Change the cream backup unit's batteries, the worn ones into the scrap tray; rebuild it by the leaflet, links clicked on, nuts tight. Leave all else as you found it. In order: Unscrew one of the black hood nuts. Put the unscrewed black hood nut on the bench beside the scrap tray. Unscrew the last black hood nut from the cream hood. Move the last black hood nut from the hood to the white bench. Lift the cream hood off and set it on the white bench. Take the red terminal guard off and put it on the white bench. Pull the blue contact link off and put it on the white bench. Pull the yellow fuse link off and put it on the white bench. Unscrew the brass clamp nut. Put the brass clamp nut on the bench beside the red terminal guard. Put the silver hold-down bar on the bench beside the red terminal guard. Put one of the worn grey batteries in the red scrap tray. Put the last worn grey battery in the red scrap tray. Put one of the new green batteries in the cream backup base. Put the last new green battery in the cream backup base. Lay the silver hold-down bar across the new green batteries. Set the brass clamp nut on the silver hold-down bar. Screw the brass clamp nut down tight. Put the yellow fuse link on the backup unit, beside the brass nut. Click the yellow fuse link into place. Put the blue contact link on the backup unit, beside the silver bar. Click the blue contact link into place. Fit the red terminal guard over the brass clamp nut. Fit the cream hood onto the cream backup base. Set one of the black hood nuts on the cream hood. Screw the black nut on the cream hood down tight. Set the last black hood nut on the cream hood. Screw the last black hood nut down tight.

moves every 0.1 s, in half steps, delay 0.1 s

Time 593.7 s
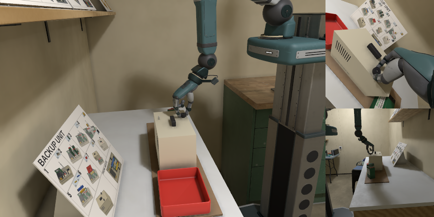C521 R515604503499600502405500469008t511531624i519564626m507544569e547463516

Rt499517497i502484496
Rt500517497i501483495
hold
Rt496502500i503497500
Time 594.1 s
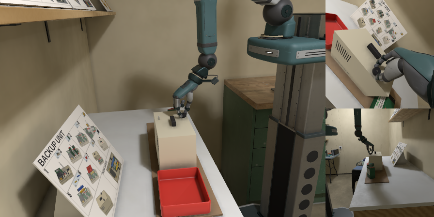C521 R516604503499600502405500469003t504535624i526561626m507544569e547463516

Rt495499500i504500500
Rt496497500i504501500
Rt500495500i499504499
Rt507492500i492507500
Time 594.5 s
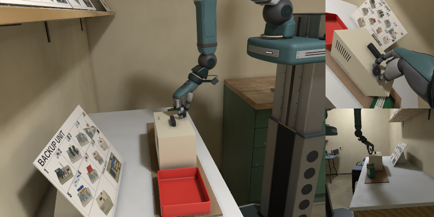C521 R516604503499600502405500469004t499534624i531561626m507544569e547463516

Rt513492500i487507500
Rt513494500i487505500
Rt509501499i492498499
Rt505509498i498491498
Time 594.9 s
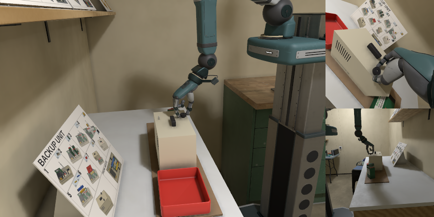C521 R516604503499600502405500469016t512526624i517568626m507544569e547463516

Rt502515497i501485497
Rt498514497i502484497
Ri502485496
Rt498514497i503485496
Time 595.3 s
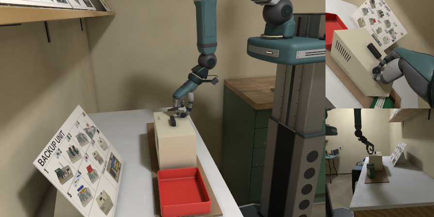C521 R516604503499600502405500468009t514530624i515564626m507544569e547463516

Ri504485495
Rt498516496i505485495
Rt498516496i504484495
Rt498517496i502484495
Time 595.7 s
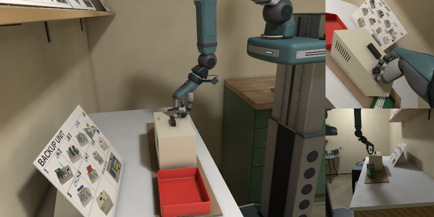C521 R515604503499600502405500469008t510531624i521563626m507544569e547463516

Rt500517497i500483495
Ri499483495
Rt496503500i503496500
Rt495500500i503499500
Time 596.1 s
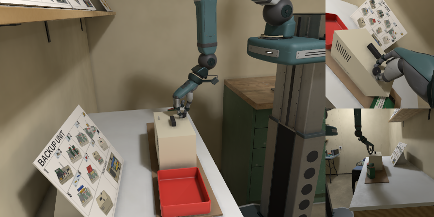C521 R516604503499600502405500469003t503535624i527560626m507544569e547463516

Rt495498500i504501499
Rt498496500i501502499
Rt505494500i496506500
Rt511492500i489507500
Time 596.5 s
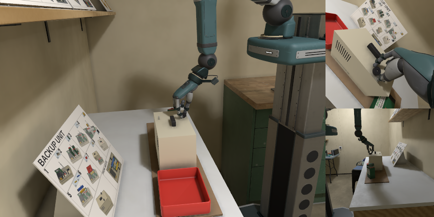C521 R516604503499600502405500469006t499532624i530562625m507544569e547463516

Rt514494500i486506500
Rt511498500i490501500
Rt506506499i495494499
Rt503513497i500486497
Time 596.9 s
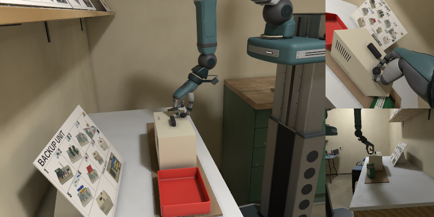C521 R516604503499600502405500469014t514527624i516568626m507544569e547463516

Rt502516496i502484496
Rt498514496
Ri503486496
Rt498514497i503485496
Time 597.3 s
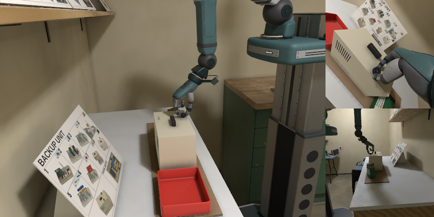C521 R516604503499600502405500468009t514530624i516564625m507544569e547463516

Rt498515497i504485496
Rt498516497i504484496
Rt498517496
Ri501483495
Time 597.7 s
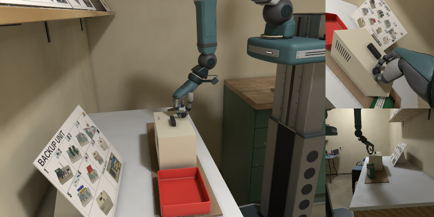C521 R516604503499600502405500469007t509532625i522563626m507544569e547463516

Rt501517497i500483495
hold
Rt496502500i504498499
Rt494499500i504501500
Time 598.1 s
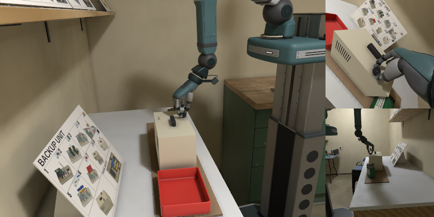C521 R516604503499600502405500469002t503535624i527560626m507544569e547463516

Rt496497500
Rt501495500i498504500
Rt509493500i492507500
Rt514493500i487507500
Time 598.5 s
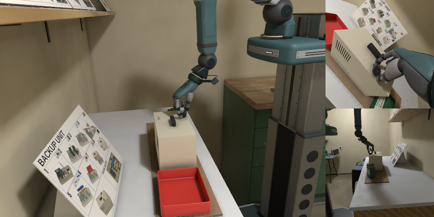C521 R516604503499600502405500469007t501532624i529563626m507544569e547463516

Rt513496500i488503500
Rt508502499i493497499
Rt503510498i498489498
Rt502515496i501485496
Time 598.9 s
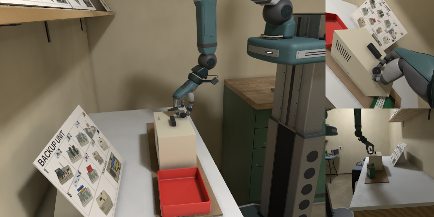C521 R516604503499600502405500469012t515528624i516566626m507544569e547463516

Rt498514496i502485496
hold
Rt498514497i503485496
Rt498515497i504485496
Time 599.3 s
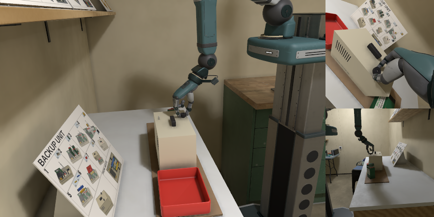C521 R516604503499600502405500468009t513530624i516564625m507544569e547463516

Rt497516497i504485496
Ri504484495
Rt499517496i503483495
hold
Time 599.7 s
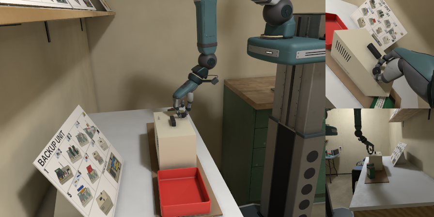C521 R516604503499600502405500469007t508532625i523563626m507544569e547463516

Rt502517497i499483495
Rt496503500i502497500
Rt495500500i504499500
Rt495498500i503501500
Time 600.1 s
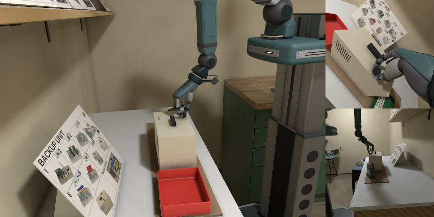C521 R516604503499600502405500469003t502535624i528561626m507544569e547463516

Rt499496500i500503499
Rt506493500i494506500
Rt512492500i488507500
Rt514494500i487506500
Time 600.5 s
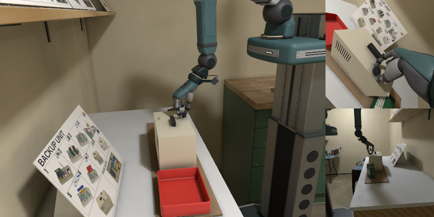C521 R516604503499600502405500469010t503530624i527565626m507544569e547463516

Rt510499499i491500499
Rt505508498i496492498
Rt502514497i500485497
Rt502515497i502485497
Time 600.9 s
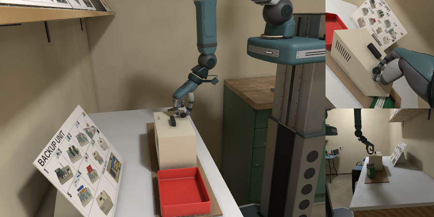C521 R516604503499600502405500469011t515529624i515566625m507544569e547463516

Rt498514497i503485497
Ri503485496
Rt497514496i503485495
Rt497515496i504485495
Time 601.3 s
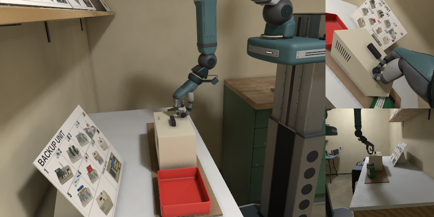C521 R516604503499600502405500469009t513530624i516564626m507544569e547463516

Rt497516496i504484495
Rt498517497i504484496
Rt499517497i502483495
Rt501517497
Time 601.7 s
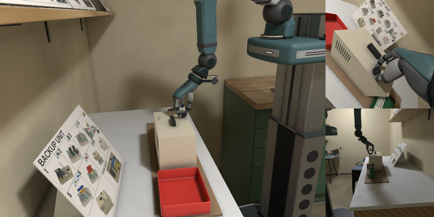C521 R516604503499600502405500469006t507532624i524563626m507544569e547463516

Ri498484495
Rt496501500i503498500
Rt494498500i504501500
Rt497496500i502502500
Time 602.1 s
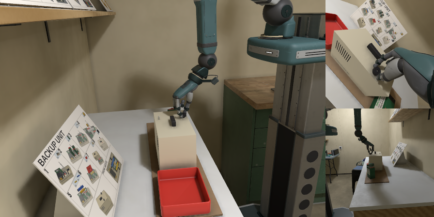C521 R516604503499600502405500469002t501535624i529560626m507544569e547463516

Rt503494500i497505500
Rt510492500i490507500
Rt514493500i487507500
Rt512497500i489503500
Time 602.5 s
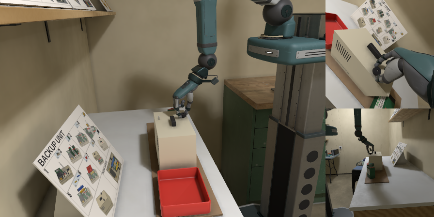C521 R516604503499600502405500469012t506528624i524566626m507544569e547463516

Rt507504499i494495499
Rt503512497i499487497
Rt501516496i501484496
Rt498514497i502485496
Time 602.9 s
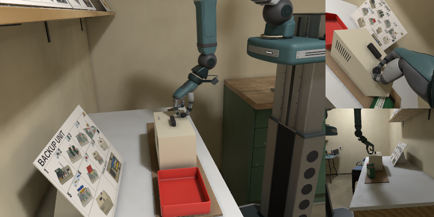C521 R516604503499600502405500469010t515530624i515565626m507544569e547463516

Ri503485496
Rt498514497i504485496
Rt498515496
Rt498516496i504484495
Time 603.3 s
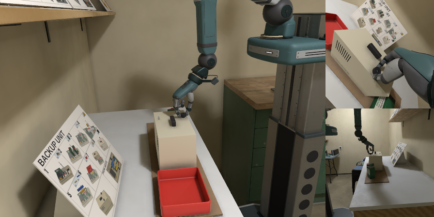C521 R516604503499600502405500469009t512530624i518564626m507544569e547463516

Rt498517496i503484495
Rt499517497i503483495
Rt500517497
Rt502517497i499483495
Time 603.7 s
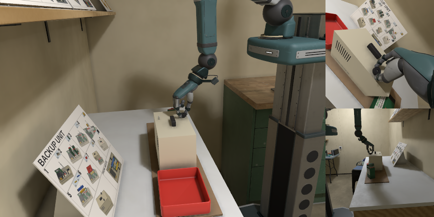C521 R516604503499600502405500469005t506533624i525562626m507544569e547463516

Rt496502500i502497500
Rt495499500i504500500
Rt496497500
Rt500495500i499503500
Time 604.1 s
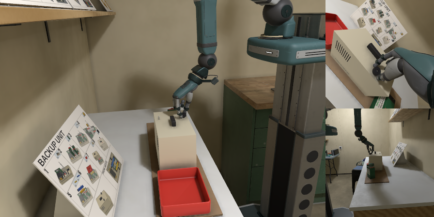C521 R516604503499600502405500469003t500535624i530561626m507544569e547463516

Rt507493500i492506500
Rt513492500i487507500
Rt514494500i488505500
Rt509501499i492499499
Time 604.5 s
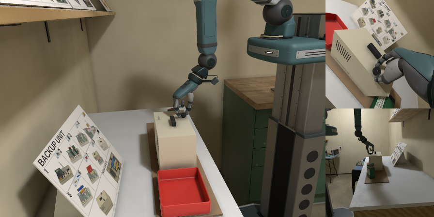C521 R516604503499600502405500469014t509527624i520567626m507544569e547463516

Rt505509498i498491498
Rt502515497i501485497
Rt498515497i502484496
hold
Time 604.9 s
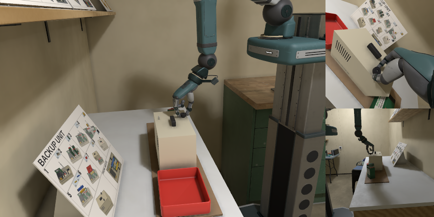C521 R516604503499600502405500469010t514530624i516565626m507544569e547463516

Ri503485496
Rt498515496
Ri504484495
Rt498516496i504484495
Rt498517497i503483495
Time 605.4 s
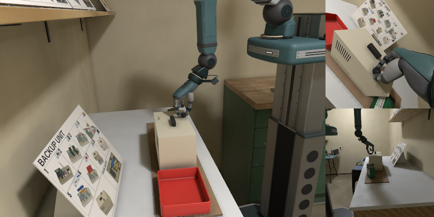C521 R516604503499600502405500469009t511531624i519565626m507544569e547463516

Rt499518497i501483495
Ri500483495
Rt496503500i503496500
Rt496500500i504498500
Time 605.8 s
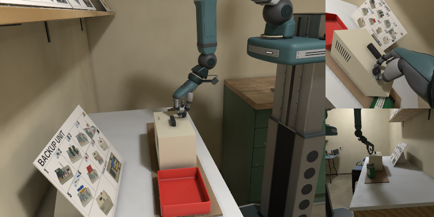C521 R515604503499600502405500469003t503535624i526561626m507544569e547463516

Rt496498500i504501499
Rt499496500i501502499
Rt505493500i495505500
Rt511492500i489507500
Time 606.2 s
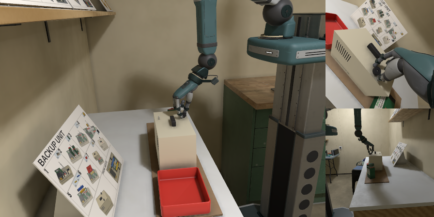C521 R516604503499600502405500469004t499534624i531561625m507544569e547463516

Rt514493500i486506500
Rt511498500i490501500
Rt506506499i495494499
Rt503513497i500486497
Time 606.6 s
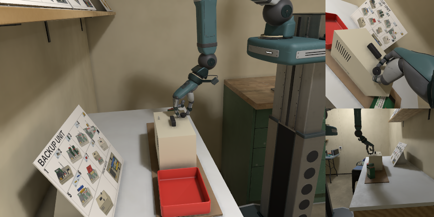C521 R516604503499600502405500469015t513526624i517568626m507544569e547463516

Rt502516496i502484496
Rt498514496
Rt498514496i503485496
Rt498515497i504485496
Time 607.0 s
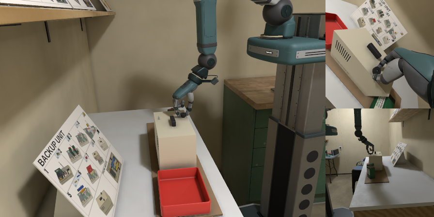C521 R515604503499600502405500469010t513530624i516565626m507544569e547463516

Rt498515497
Rt499516497i504484496
Rt500517496i503484495
Rt500517497i502483495
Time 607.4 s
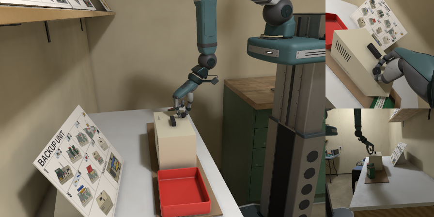C521 R516604503499600502405500469007t508531624i522563626m507544569e547463516

Rt502517497
Ri498484495
Rt497501500i503499500
Rt496498500i505501500
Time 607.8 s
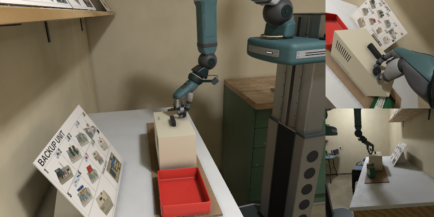C521 R516604503499600502405500469001t502536624i527559626m507544569e547463516

Rt497497500i503502500
Rt501494500i498505500
Rt508492500i491507500
Rt513492500i487507500
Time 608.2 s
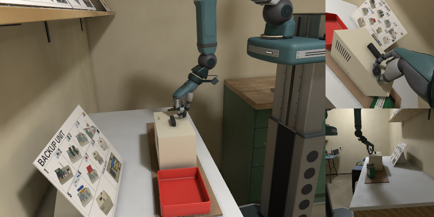C521 R516604503499600502405500469007t501532624i529563626m507544569e547463516

Rt513496500i488503500
Rt508502499i493497499
Rt504511498i498489498
Rt502515497i501485497
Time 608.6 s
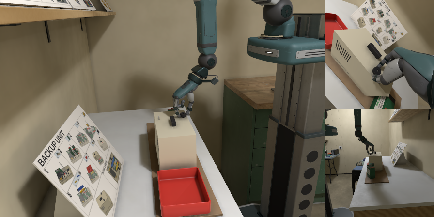C521 R516604503499600502405500469012t514528624i515566625m507544569e547463516

Rt498514497i502485496
Ri503486496
Rt498514497i504486496
Rt498515497i504485496
